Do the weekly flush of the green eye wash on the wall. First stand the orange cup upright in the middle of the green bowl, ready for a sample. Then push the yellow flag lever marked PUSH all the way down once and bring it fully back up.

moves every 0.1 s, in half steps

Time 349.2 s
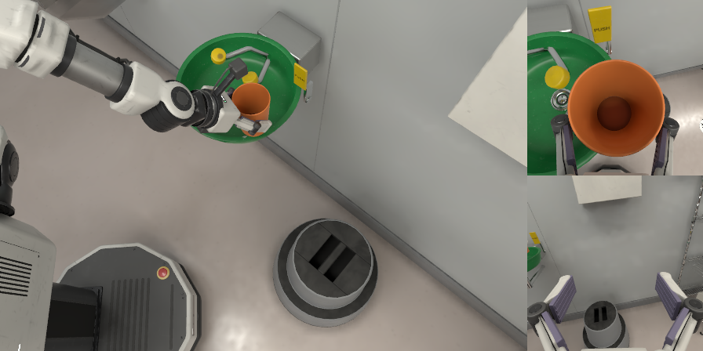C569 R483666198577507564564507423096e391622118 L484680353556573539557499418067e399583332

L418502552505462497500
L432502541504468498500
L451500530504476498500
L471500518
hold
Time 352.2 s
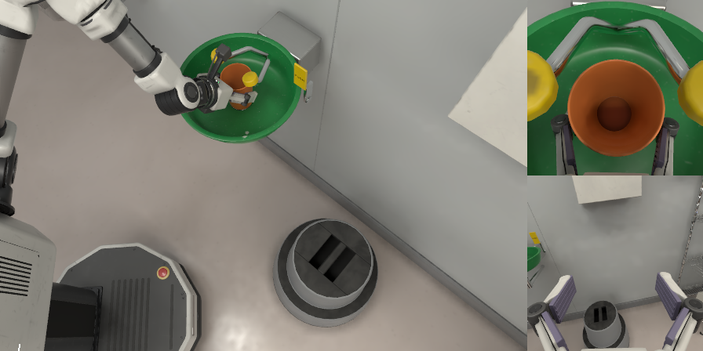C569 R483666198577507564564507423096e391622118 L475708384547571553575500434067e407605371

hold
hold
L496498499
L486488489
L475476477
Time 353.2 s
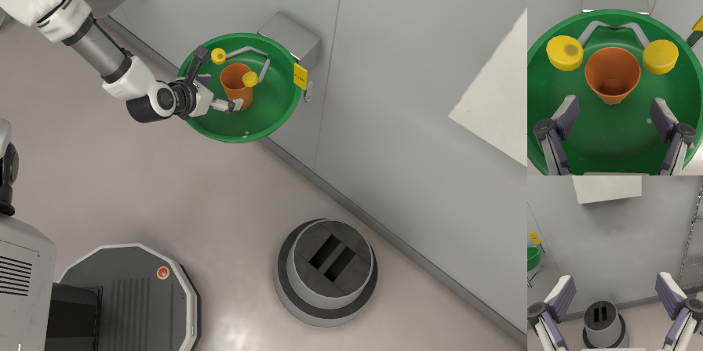C569 R483666198577507564563507423096e391622118 L467694372547570554575500434087e400593361

L514412460502500497496
L535418459505500497500
L555426457505500497491
L571442459507500495500
L581456465505500494487
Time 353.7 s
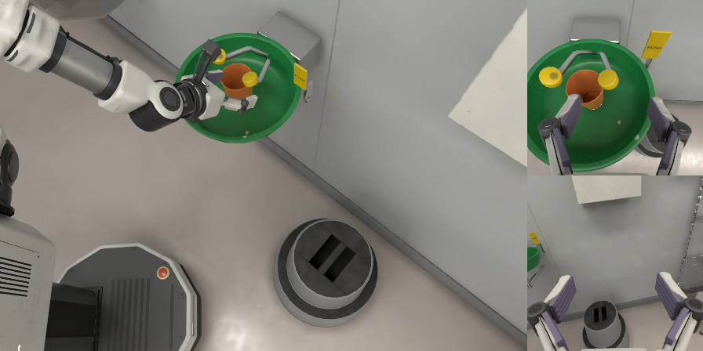C569 R483666198577507564563507423096e392622118 L478676362549565557575501434075e397583334

L588470483504502495500
L591478501504502495497
L584492526
L576502542504500495500
L559506544
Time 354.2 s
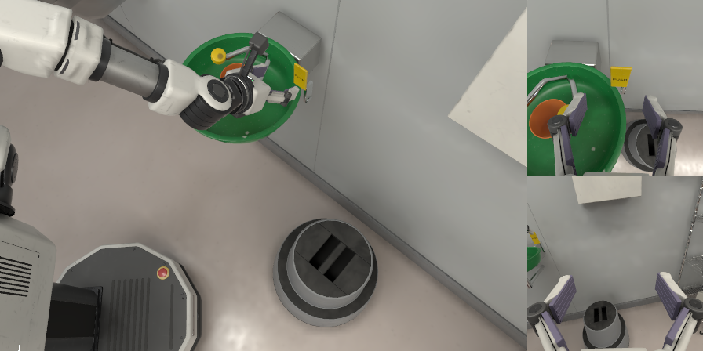C569 R483666198577507564563507423096e391622118 L499673365551563559575500434071e409588329

L542504533
L521502519
L505500509
hold
hold
hold
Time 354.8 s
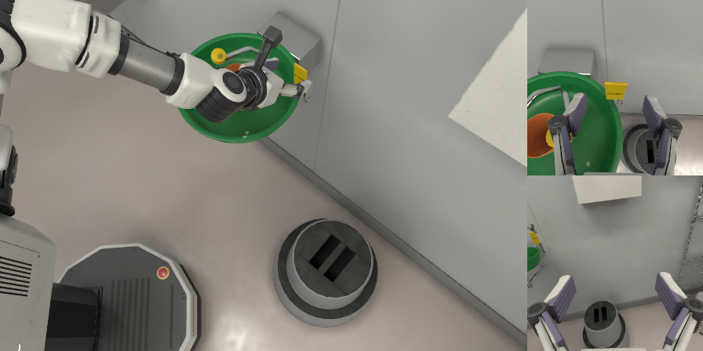C569 R483666198577507564563507423096e391622117 L504674368552562559575500434071e413592333

hold
hold
L496500502
hold
hold
L498500503
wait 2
L506510512501500498494
L514520521501500498488
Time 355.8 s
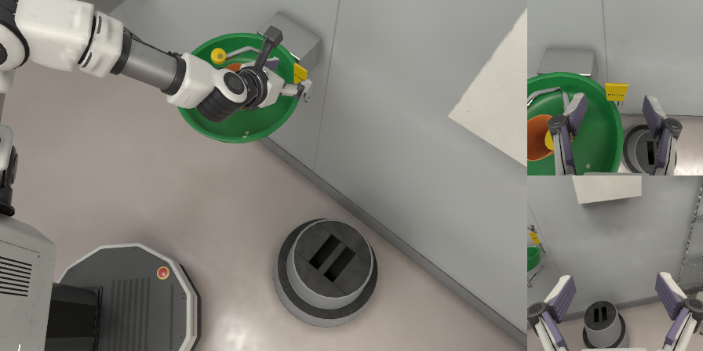C569 R483666198577507564564507423096e391622118 L504675369552561560575500434066e414592333

L522530530
L524530531500500500495
L520526529
L515520522
L507512513
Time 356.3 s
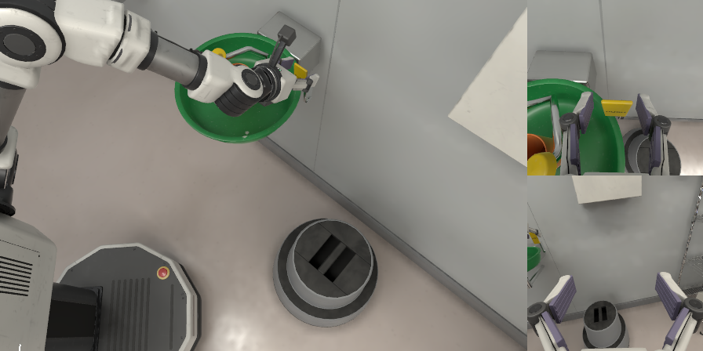C569 R483666198577507564564507423096e391622117 L510681375552562560575500434055e420598339

hold
hold
L497498500498500499460
L499498502498500499460
L499500502500500500460
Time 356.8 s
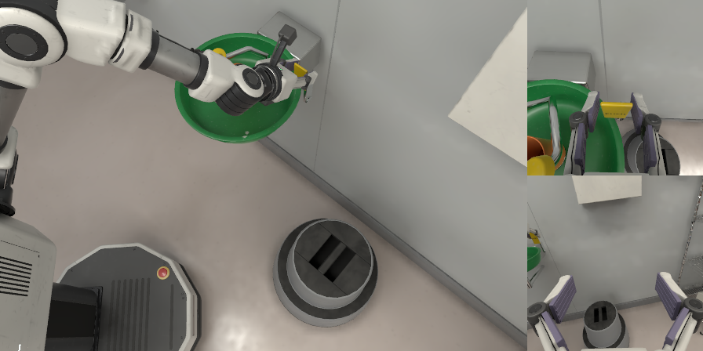C569 R483666198577507564563507423096e391622117 L511682375552561559575500434033e420599340

L497500500500500500460
L496500502
hold
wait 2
L506500512496500505500
L513498523492500507500
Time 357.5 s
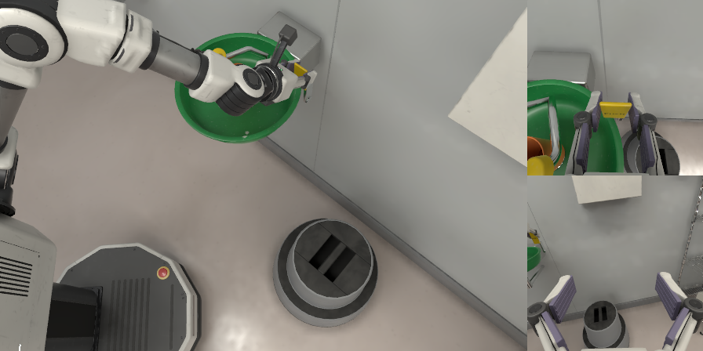C569 R483666198577507564564507423096e391622118 L511682375552562559575500434033e421599340

L521500532491500508500
L522502533492500507500
L524506534491500508500
L522508533491500508500
L522512533489500507500
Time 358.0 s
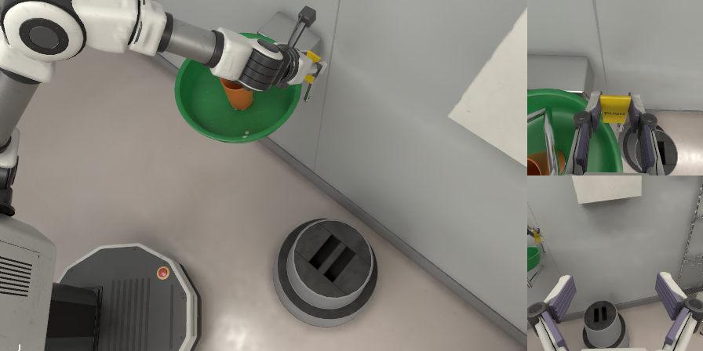C569 R483666198577507564564507423096e391622118 L517682382546571553575500434033e424604346

L521514532489500507500
L521516532491500508500
L518518529491500508500
L514516524493500505500
L511512519495500503500
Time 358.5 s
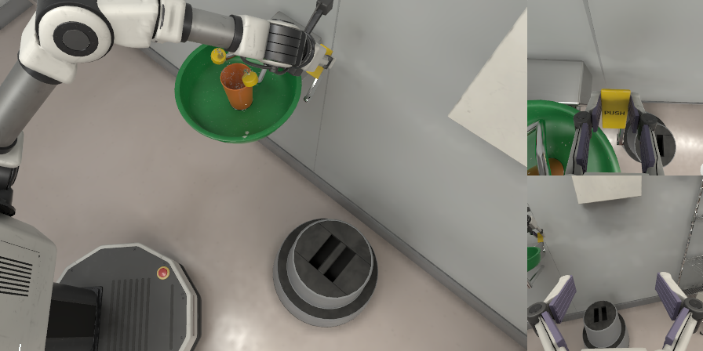C569 R483666198577507564563507423096e391622117 L522686388541578546575500434033e428611350

hold
L504504511
hold
R499498504
hold
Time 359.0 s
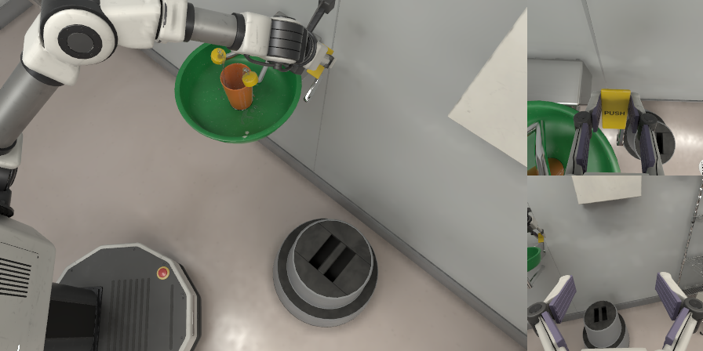C569 R483666197577507564563507423096e391622118 L522687388540580545575500434033e429613351

hold
hold
hold
hold
hold
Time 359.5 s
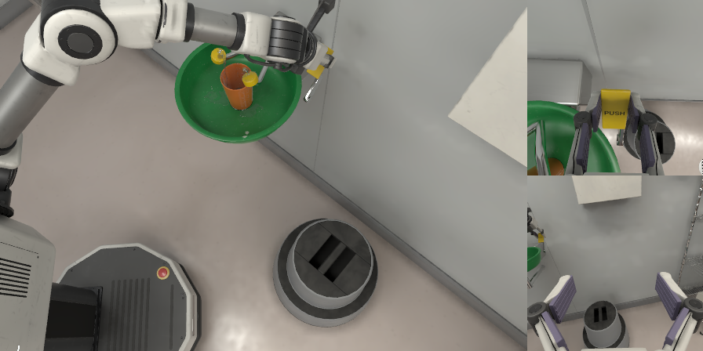C569 R483666197577507564564507423096e391621118 L522687388540580545575500434033e429613351

hold
hold
L496496502505500497500
L488490493509500492500
L480482484512500491500
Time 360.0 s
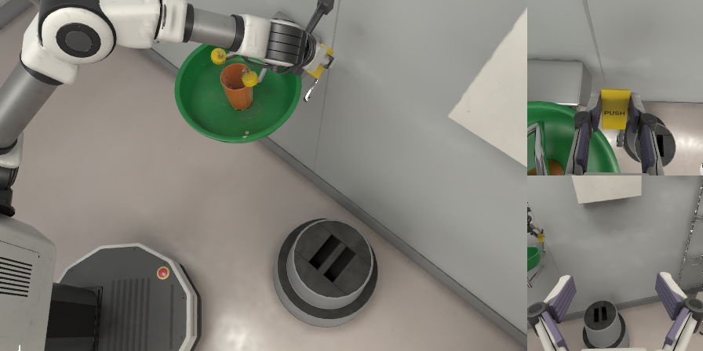C569 R483666198577508564564507423096e391622118 L522686388542577547575500434033e428611350

L471476475512500491500
L466476468511500493500
R494498498 L468482470509500492500
L470488471509500492500
L470492474510500490500
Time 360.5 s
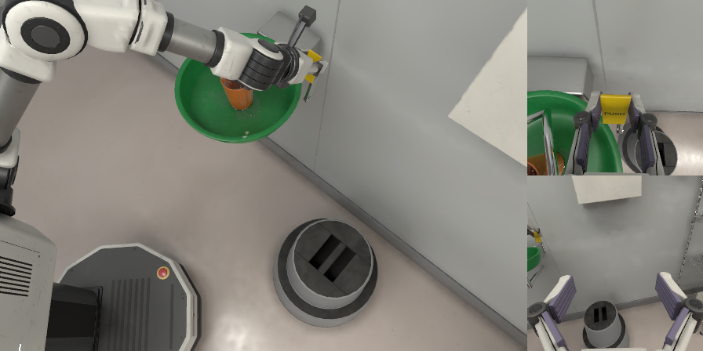C569 R483666198577507564564507423096e391622117 L516682381548569554575500434033e423603345

L470496471511500493500
L470498471511500493500
L473500476507500495500
L480502484505500497500
L486502492
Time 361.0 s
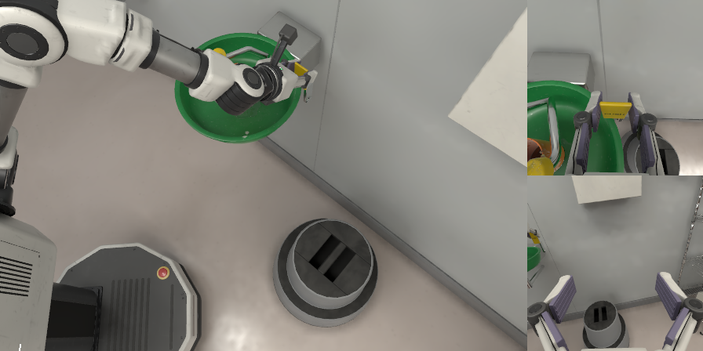C569 R483666198577507564564507423096e391622117 L511682375553561559575499434033e420599340

hold
hold
hold
L496498499500500500500
hold
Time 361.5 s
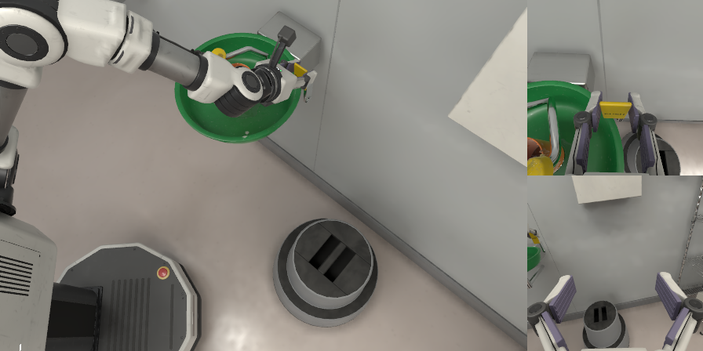C569 R483666198577507564564507423096e391622117 L510682375553560560575499434033e420599339

hold
hold
L497498500500500500500
hold
hold
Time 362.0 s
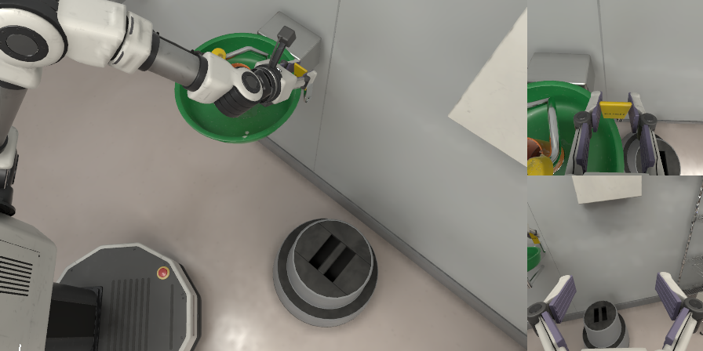C569 R483666198577507564564507423096e391622117 L510682375553560560575499434033e420599339

hold
hold
hold
hold
hold
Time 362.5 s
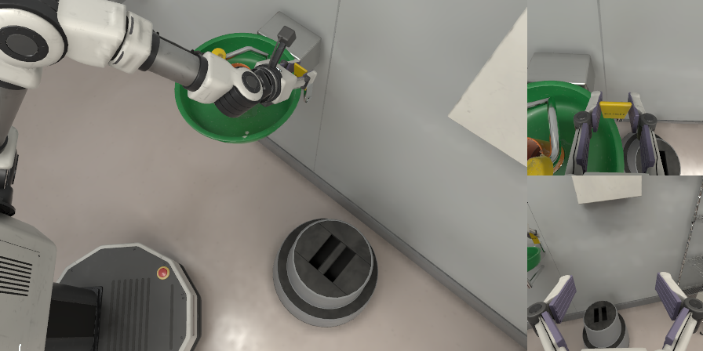C569 R483666198577507564563507423096e391622118 L510682375553560560575499434033e420599339

L497498500500500500537
hold
hold
hold
hold
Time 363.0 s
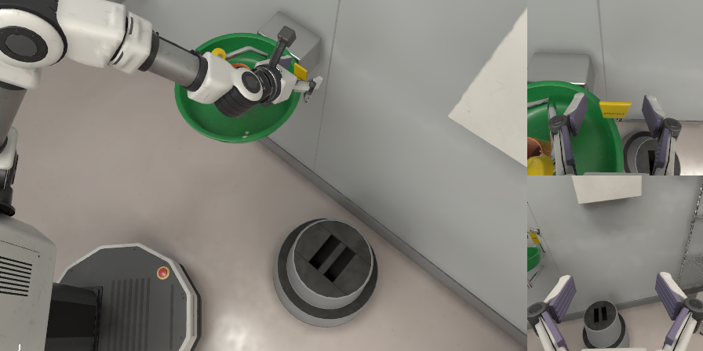C569 R483666198577507564563507423096e391622118 L510682375553560560575500434070e420599339

hold
L497498500
L485488490499500502500
L471474475499500502503
L458458459499500502500
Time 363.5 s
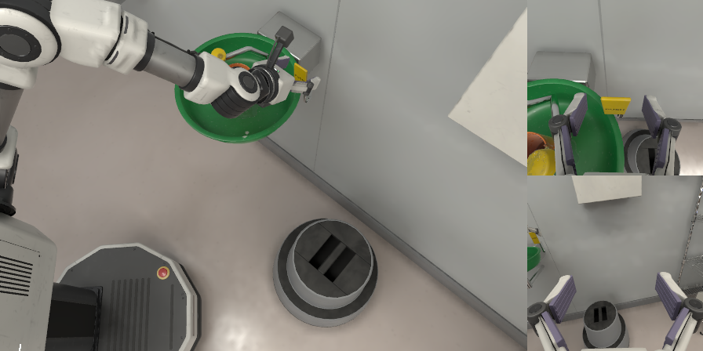C569 R483666198577508564564507423096e391622118 L508680373553560560575500434070e418596338

L453448450499498502514
L448438444495498503500
L445434441493500505510
L445432441492500507500
L448436444493500505505
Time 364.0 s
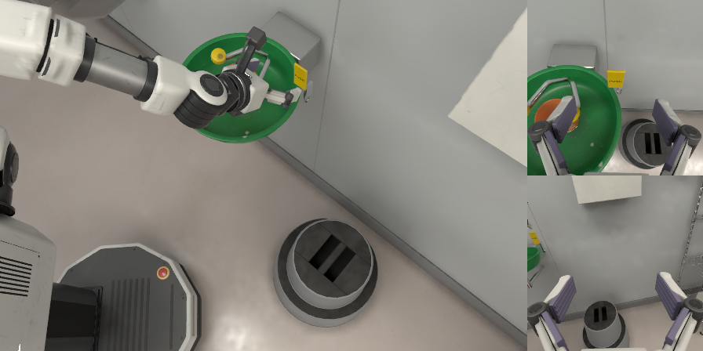C569 R483666198577507564564507423096e391622118 L496665359551563558575500434092e404585324

L459450455493500505500
L470466471
L484482488
R498498503
hold
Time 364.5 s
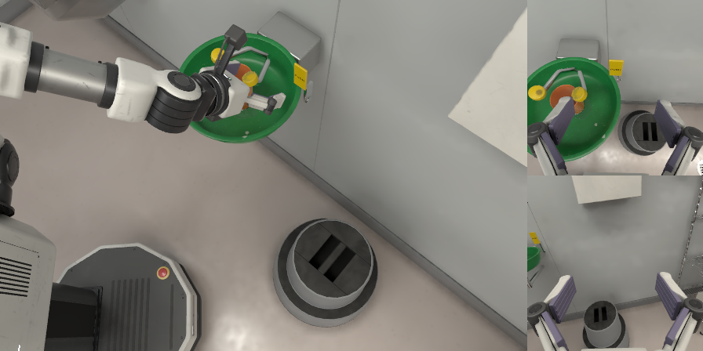C569 R483666198577507564563507423096e392622118 L490657352550566556575500434096e395581317

hold
hold
hold
hold
hold
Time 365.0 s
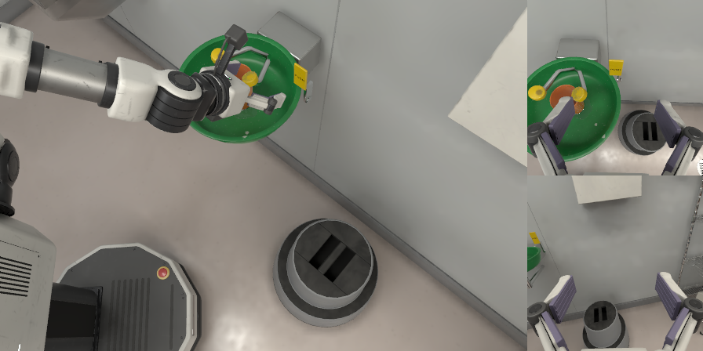C569 R483666198577507564563507423096e391622118 L490657352550566556575500434096e395581317

hold
hold
hold
hold
hold
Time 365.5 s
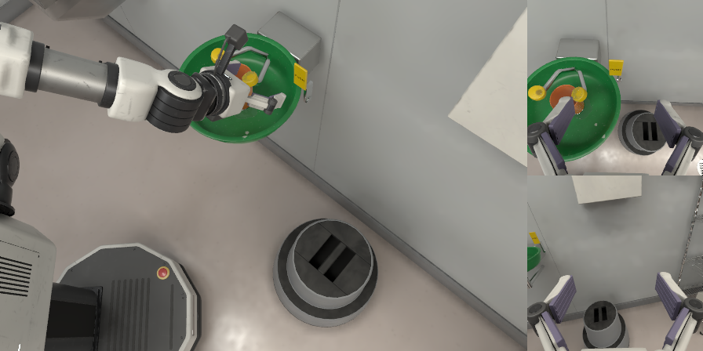C569 R483666198577507564563507423096e391622118 L490657352550566556575500434096e395581317

hold
hold
hold
hold
hold
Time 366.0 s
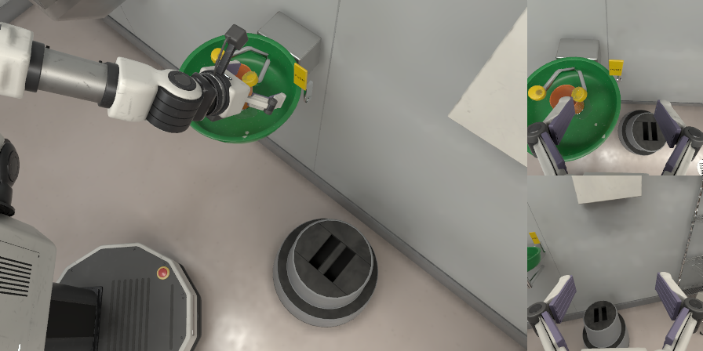C569 R483666198577507564563507423096e391622118 L490657352550566556575500434096e395581317

done
